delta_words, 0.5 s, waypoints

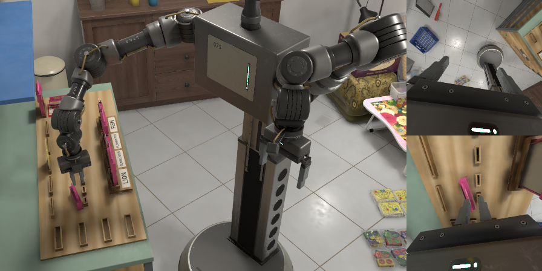R -445 1332 1383, 1 100 0, 90 -1 43, 20. L 217 867 945, 0 100 0, -70 0 71, 110. Base. Camera 1439, 1 62 78, 100 -2 0

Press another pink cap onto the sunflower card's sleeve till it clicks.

R left 16 down 19 near 14 ccw 1 tipleft 1 L right 0 B500500500
